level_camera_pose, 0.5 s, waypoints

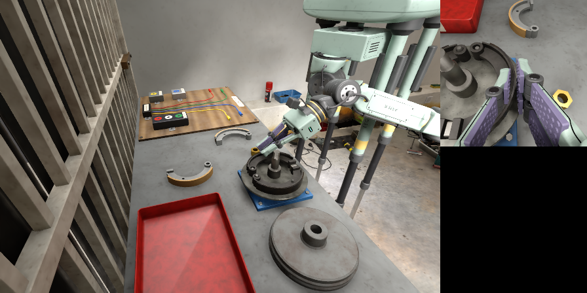R 118 365 530, -79 57 -21, -26 0 97, 7. Base. Camera 427, -2 55 83, 100 3 0
R529591382421557479474500597007 B500500500

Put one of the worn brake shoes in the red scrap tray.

R527571380421558478473500596000
